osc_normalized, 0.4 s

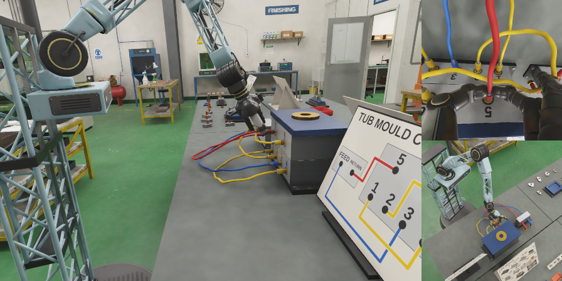R 754 -44 151, 47 -6 -88, 23 97 6, 3, tips 0 -18 157, 30 100 174, 0 8 159, -30 107 170. Camera 259 -1000 457, 26 92 -30, 96 -29 -5

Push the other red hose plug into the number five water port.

[0.020, 0.002, -0.030, 0.000, 0.000, 0.000, 1.00, 0.000, 0.000, 0.000, 0.000, -0.016, 0.011, 0.000, 0.000, 0.000, 0.000, -0.033, 0.020]
